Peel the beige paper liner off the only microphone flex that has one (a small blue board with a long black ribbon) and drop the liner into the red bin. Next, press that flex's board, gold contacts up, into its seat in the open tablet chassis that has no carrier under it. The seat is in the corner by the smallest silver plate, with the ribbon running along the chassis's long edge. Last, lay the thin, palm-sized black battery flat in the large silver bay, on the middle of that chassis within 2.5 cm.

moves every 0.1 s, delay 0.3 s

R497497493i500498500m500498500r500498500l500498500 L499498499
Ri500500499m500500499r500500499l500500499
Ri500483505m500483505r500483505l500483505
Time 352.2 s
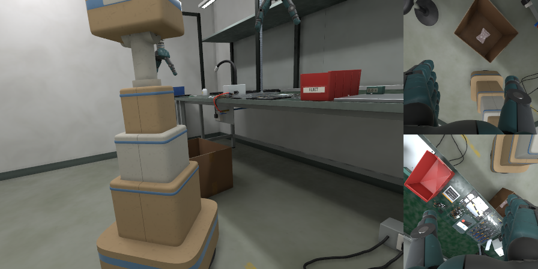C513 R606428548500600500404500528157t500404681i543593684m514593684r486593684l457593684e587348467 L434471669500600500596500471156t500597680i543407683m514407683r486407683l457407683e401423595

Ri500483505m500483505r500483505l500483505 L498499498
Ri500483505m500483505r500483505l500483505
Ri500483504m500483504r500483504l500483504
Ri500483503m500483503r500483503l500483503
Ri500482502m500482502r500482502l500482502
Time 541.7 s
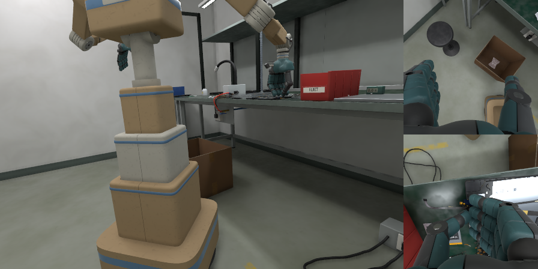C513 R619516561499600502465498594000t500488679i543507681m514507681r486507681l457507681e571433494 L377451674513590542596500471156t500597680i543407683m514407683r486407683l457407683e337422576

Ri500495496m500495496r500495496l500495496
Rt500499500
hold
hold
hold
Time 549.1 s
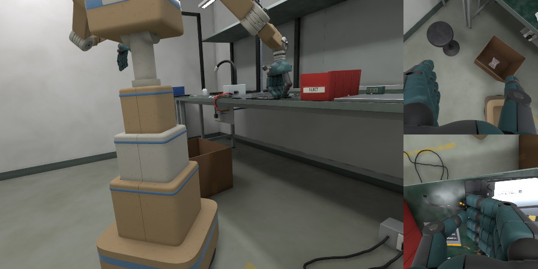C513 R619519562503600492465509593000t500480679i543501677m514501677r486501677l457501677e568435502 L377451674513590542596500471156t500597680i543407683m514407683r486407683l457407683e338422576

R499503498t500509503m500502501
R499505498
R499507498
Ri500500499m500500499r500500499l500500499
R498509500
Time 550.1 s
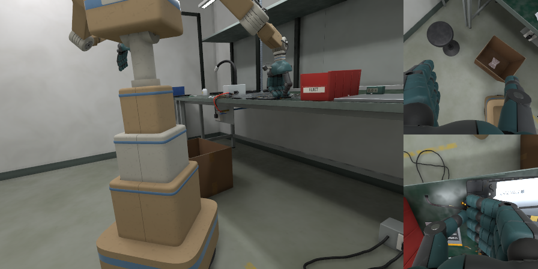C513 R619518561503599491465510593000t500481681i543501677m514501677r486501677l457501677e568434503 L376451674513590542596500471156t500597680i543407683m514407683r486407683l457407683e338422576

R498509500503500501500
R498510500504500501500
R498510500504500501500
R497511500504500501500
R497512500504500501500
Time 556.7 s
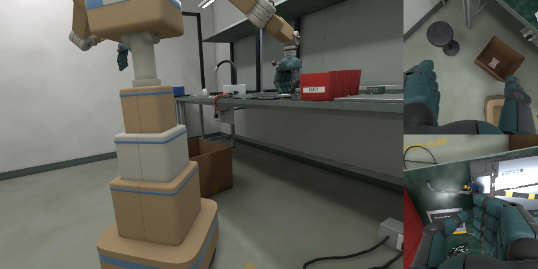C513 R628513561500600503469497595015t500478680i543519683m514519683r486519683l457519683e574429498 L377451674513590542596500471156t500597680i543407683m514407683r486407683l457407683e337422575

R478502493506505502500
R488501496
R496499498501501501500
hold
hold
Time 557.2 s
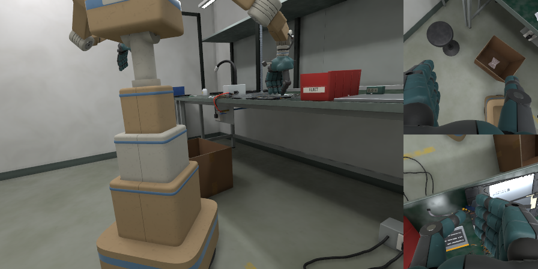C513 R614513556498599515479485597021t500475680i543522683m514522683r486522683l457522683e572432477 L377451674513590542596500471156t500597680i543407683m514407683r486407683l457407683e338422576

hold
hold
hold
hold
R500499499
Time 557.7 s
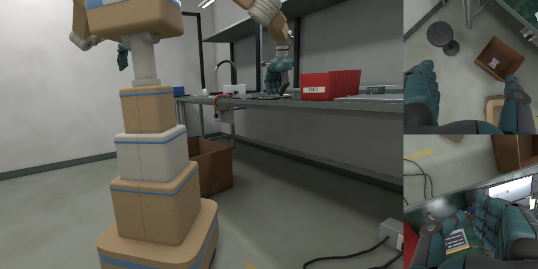C513 R613514556497599515480484597021t500475680i543522683m514522683r486522683l457522683e571432476 L377451674513590542596500471156t500597680i543407683m514407683r486407683l457407683e338422576

hold
hold
R500499500
R500502500
R500505499
R500505499
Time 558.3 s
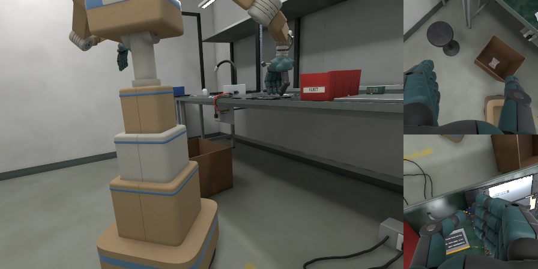C513 R613514556497599515480484597021t500475680i543522683m514522683r486522683l457522683e571432477 L377451674513590542596500471156t500597680i543407683m514407683r486407683l457407683e338422576

R499504499
R499502499
hold
hold
hold
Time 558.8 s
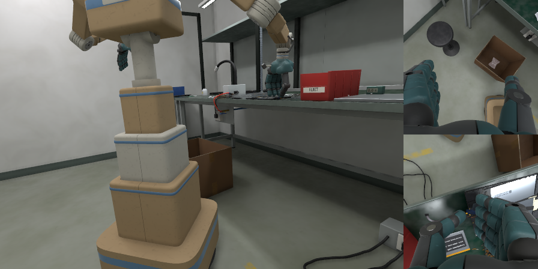C513 R614517556497599515480484597021t500475680i543522683m514522683r486522683l457522683e571433478 L377451674513590542596500471156t500597680i543407683m514407683r486407683l457407683e338422576

R500499499
R500501499
R499502500
R499501500
R499501499
R499498499
hold
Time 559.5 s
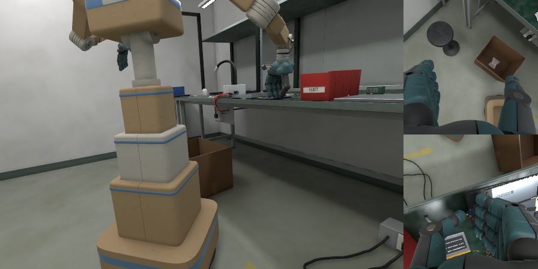C513 R614518556497599515480484597021t500475680i543522683m514522683r486522683l457522683e570434479 L377451674513590542596500471156t500597680i543407683m514407683r486407683l457407683e338422576

hold
hold
hold
hold
hold
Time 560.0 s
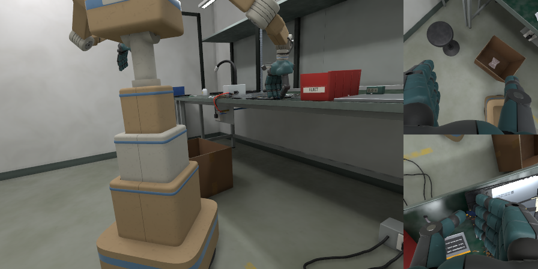C513 R614518556497599515480484597021t500475680i543522683m514522683r486522683l457522683e570434479 L377451674513590542596500471156t500597680i543407683m514407683r486407683l457407683e338422576

R499499499
hold
hold
hold
R499500499t500502500i500498500m500498500r500498500l500498500
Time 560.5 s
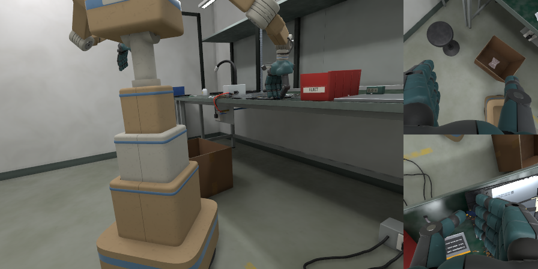C513 R614518556497599515480484597021t500475680i543522683m514522683r486522683l457522683e570434479 L377451674513590542596500471156t500597680i543407683m514407683r486407683l457407683e338422576

Rt500504500i500495500m500495500r500495500l500495500
hold
Rt500504500i500495500m500495500r500495500l500495500
R499500500t500504500i500495500m500495500r500501500l500495500
Rt500499500i500495500m500495500l500495500
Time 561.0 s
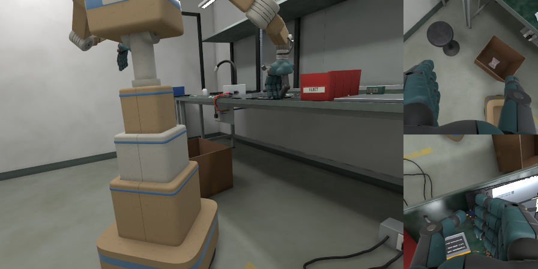C513 R614518556497599515480485597018t500476680i543520683m514520683r486520683l457520683e570434479 L377451674513590542596500471156t500597680i543407683m514407683r486407683l457407683e338422576

Ri500495500m500495500l500495500
Ri500495500m500495500r500503500l500495500
Ri500495500m500495500l500495500
Ri500495500m500495500l500495500
Ri500495500m500495500l500495500
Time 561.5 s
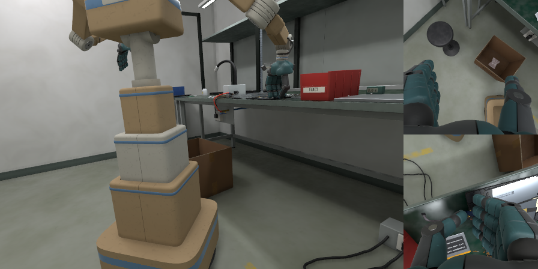C513 R614518556497599515480485597012t500478680i543515684m514515684r486515684l457515684e570434479 L377451674513590542596500471156t500597680i543407683m514407683r486407683l457407683e338422576

Rt500500501i500494500m500494500l500494500
R500501498t500501500i500499499m500499499r500499499l500499499
Rt500502499i500499499m500499499r500499499l500499499
Ri500499499m500499499r500499499l500499499
hold
hold
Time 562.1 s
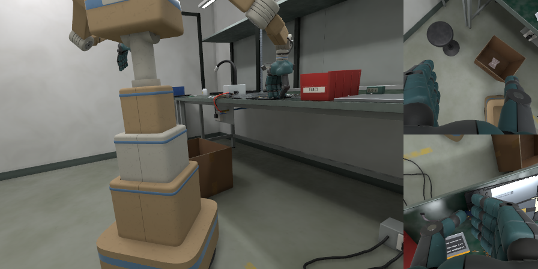C513 R614518557497599516480484597010t500476680i543512684m514512684r486512684l457512684e570434479 L377451674513590542596500471156t500597680i543407683m514407683r486407683l457407683e338422576

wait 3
Rt500501500
R499500499t500502500
hold
hold
R499498500
R499497500
R499494500
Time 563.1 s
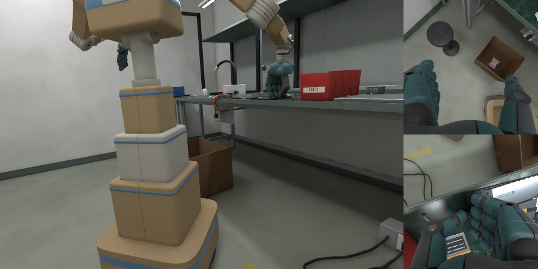C513 R614518556497599515480484597007t500478680i543511683m514511683r486511683l457511683e570434479 L377451674513590542596500471156t500597680i543407683m514407683r486407683l457407683e338422576

R499490499
R499488498
R500488498
R499492499
hold
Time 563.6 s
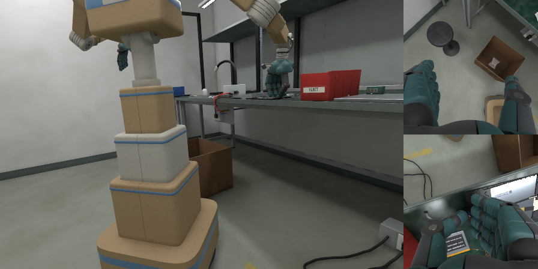C513 R614516556497599515480484597007t500479680i543511683m514511683r486511683l457511683e571433478 L377451674513590542596500471156t500597680i543407683m514407683r486407683l457407683e338422576

hold
hold
hold
hold
R500494499t500502499i500499500m500499500r500499500l500499500
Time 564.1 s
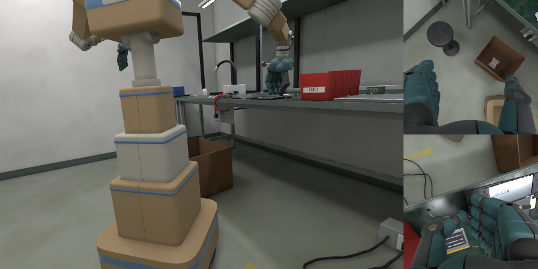C513 R614514556497599515480484597007t500479680i543511683m514511683r486511683l457511683e572432477 L377451674513590542596500471156t500597680i543407683m514407683r486407683l457407683e338422576

R500490500t500504499i500498500m500498500r500498500l500498500
R500488501499500500500
R500487502497501500500i500498499m500498499r500498499l500498499
R501487504495502499500
R501487505493503499500t500504498
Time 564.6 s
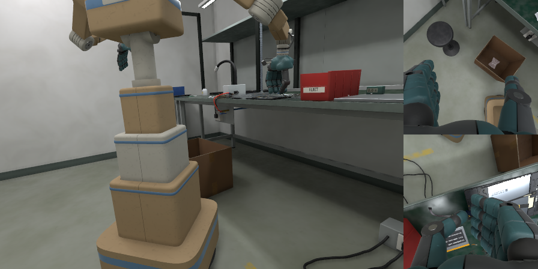C513 R614511556497599515480485597006t500479679i543511683m514511683r486511683l457511683e572431477 L377451674513590542596500471156t500597680i543407683m514407683r486407683l457407683e338422576

R501486506493503499500
R501487506493502499500
R500491503495501499500
hold
hold
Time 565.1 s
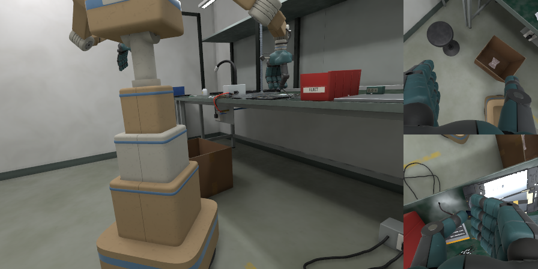C513 R615505559499600505484495599006t500479679i543511683m514511683r486511683l457511683e573430483 L377451674513590542596500471156t500597680i543407683m514407683r486407683l457407683e338422576

hold
hold
hold
R501498501500508500500
R502497501500515500500
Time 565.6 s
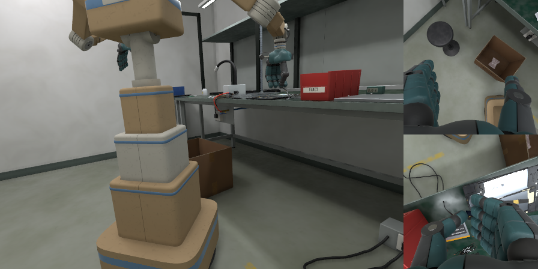C513 R615504560500600501485499599006t500479679i543511683m514511683r486511683l457511683e573431487 L377451674513590542596500471156t500597680i543407683m514407683r486407683l457407683e337422575

R503496501500517500500
R503496501500517500500
R503496502500517500500
R503496502500518500500
R503497501500518500500
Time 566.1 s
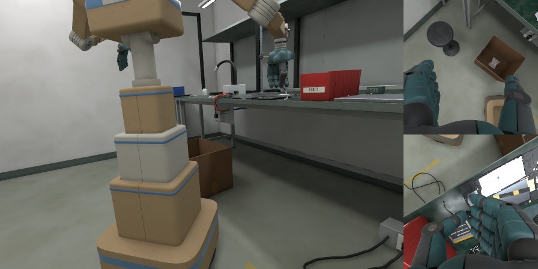C513 R616503560500600501506499600006t500479679i543511683m514511683r486511683l457511683e574430488 L377451674513590542596500471156t500597680i543407683m514407683r486407683l457407683e338422576

R503497501500517500500
R503496501500517500500
R503496501499517500500
R504497501499517500500
R503498501500517499500
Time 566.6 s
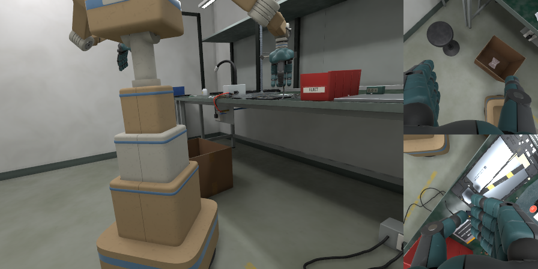C513 R618503562500600501539499592006t500479679i543511683m514511683r486511683l457511683e574429490 L377451674513590542596500471156t500597680i543407683m514407683r486407683l457407683e337422575

R503498500500517499500
R503497499500517500500
R503497499501517500500
R504498499501517500500
R504498499500517500500
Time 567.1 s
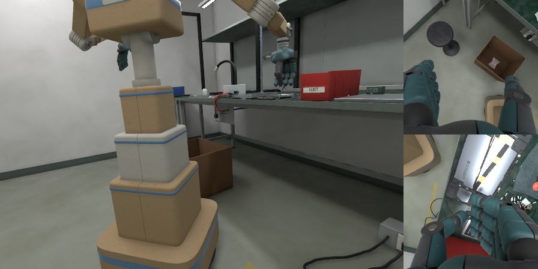C513 R620502563500600500565500576006t500479679i543511683m514511683r486511683l457511683e574429493 L377451674513590542596500471156t500597680i543407683m514407683r486407683l457407683e337422575

R503497500500517500500
R503498500500517499500
R504498500500517499500
R503497499500517500500
R502497499500517500500
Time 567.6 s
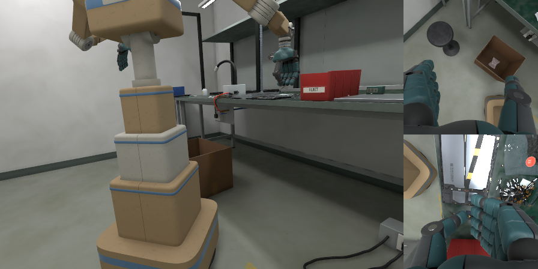C513 R623502563500600500588500547006t500479679i543511683m514511683r486511683l457511683e575428495 L377451674513590542596500471156t500597680i543407683m514407683r486407683l457407683e337422575

R501498498500517500500
R501498498500517500500
R501498497500517500500
R500498497500517500500
R499499497500517500500
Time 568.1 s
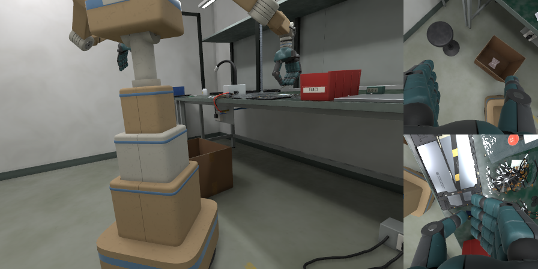C513 R625502563500600500599500516006t500479679i543511683m514511683r486511683l457511683e575427496 L377451674513590542596500471156t500597680i543407683m514407683r486407683l457407683e337422575

R500499497500517499500
R500498496500517499500
R500498497500517500500
R500498497500517500500
R499498497500517500500
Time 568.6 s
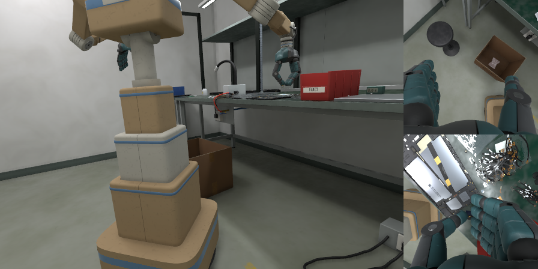C513 R626502562501600500598499482006t500479679i543511683m514511683r486511683l457511683e576427496 L377451674513590542596500471156t500597680i543407683m514407683r486407683l457407683e337422575

R499498496500517500500
R499499497500517500500
R499499496501517500500
R499500495501517500500
R499500494500517500500
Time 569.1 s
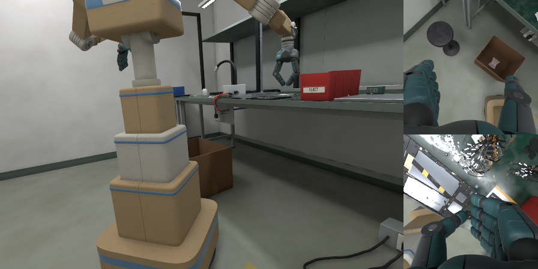C513 R626502561500600499587500451006t500479679i543511683m514511683r486511683l457511683e576427495 L377451674513590542596500471156t500597680i543407683m514407683r486407683l457407683e337422575

R498500494500517500500
R498500494501517500500
R499500494501517501500
R499499494500517501500
R498500493500517500500
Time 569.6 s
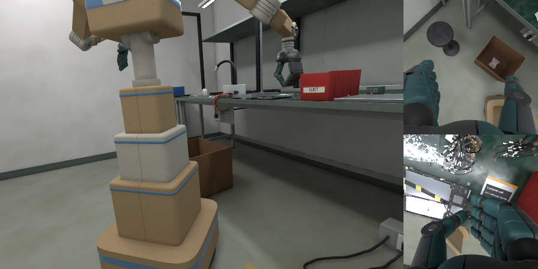C513 R626503558500600500566500425006t500479679i543511683m514511683r486511683l457511683e576427492 L377451674513590542596500471156t500597680i543407683m514407683r486407683l457407683e337422575

R498502493500516500500
R500503492501513500500
R501506491501508500500
R502509490
R502511491
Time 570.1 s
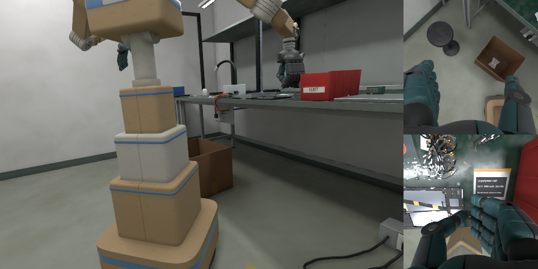C513 R626505555499600501539501408006t500479679i543511683m514511683r486511683l457511683e576427489 L377451674513590542596500471156t500597680i543407683m514407683r486407683l457407683e337422575

R502511491
R501510492
R501509493
R501509494
R500508495
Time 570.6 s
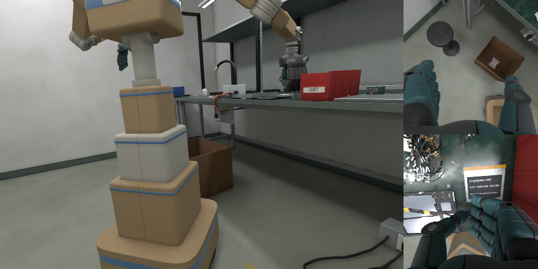C513 R627510551499600502535502406006t500479679i543511683m514511683r486511683l457511683e575428487 L377451674513590542596500471156t500597680i543407683m514407683r486407683l457407683e338422576

R499503497
R499499498
hold
hold
hold
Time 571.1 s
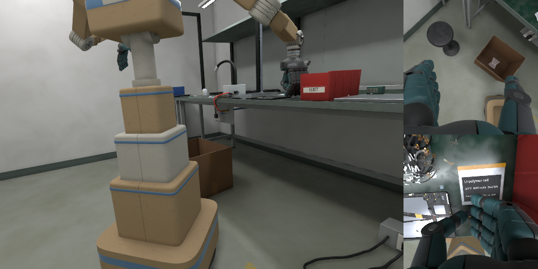C513 R628516548499600502535502406006t500479679i543511683m514511683r486511683l457511683e574429487 L377451674513590542596500471156t500597680i543407683m514407683r486407683l457407683e338422576

hold
R500499498500499500500
R500501496500498500500
R500502495500498500500
R499502494500498499500
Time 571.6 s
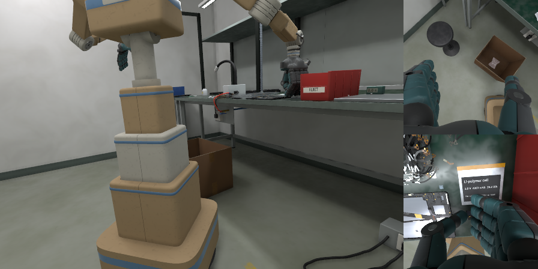C513 R628516548499600502535502406006t500479679i543511683m514511683r486511683l457511683e574429487 L377451674513590542596500471156t500597680i543407683m514407683r486407683l457407683e338422576

R499501495
R500501497
R500500498
hold
R499498499
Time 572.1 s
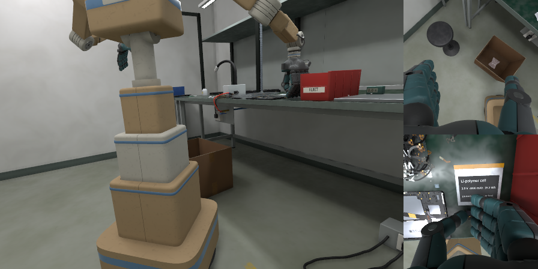C513 R629518546500600501538501408006t500479679i543511683m514511683r486511683l457511683e574430486 L377451674513590542596500471156t500597680i543407683m514407683r486407683l457407683e338422576

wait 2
Rt500504499
Rt500502500i500501500m500501500r500501500l500501500
Rt500499500i500506500m500506500r500506500l500506500
Rt500497501i500510501m500510501r500510501l500510501
Rr500510501
Rt500497501r500506500
Ri500502500m500502500r500502500l500502500
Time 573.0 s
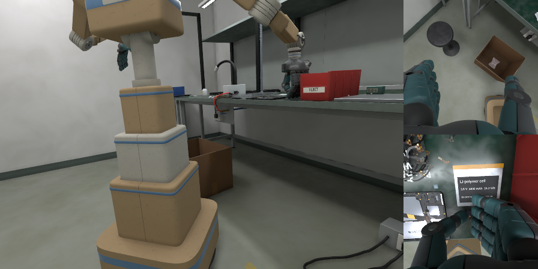C513 R629518546500600501538501408009t500479679i543514683m514514683r486514683l457514683e574430486 L377451674513590542596500471156t500597680i543407683m514407683r486407683l457407683e338422576

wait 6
R499495499
R498492500
R495489502
R490488503
R480488502
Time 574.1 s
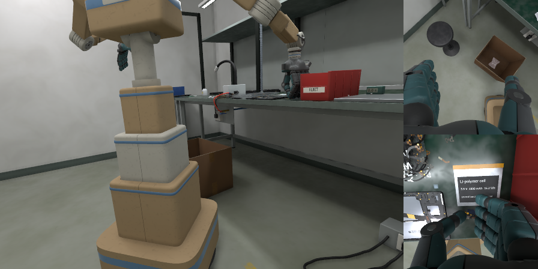C513 R629518546500600501538501408019t500476680i543521684m514521684r486521684l457521684e574430486 L377451674513590542596500471156t500597680i543407683m514407683r486407683l457407683e338422576

R473491499
R474494498500500501500
R480497497
R489499498
R496499499
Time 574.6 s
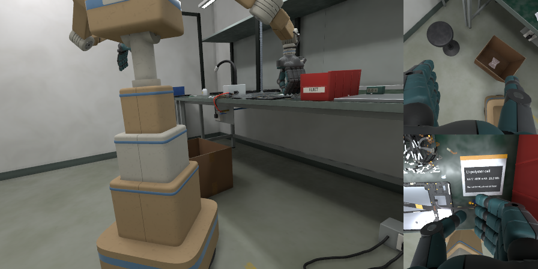C513 R622513547501600501538501408019t500476680i543521684m514521684r486521684l457521684e574430479 L377451674513590542596500471156t500597680i543407683m514407683r486407683l457407683e338422576

hold
hold
R502499514499499501500
R504501528498497503500
R503502532498497503500
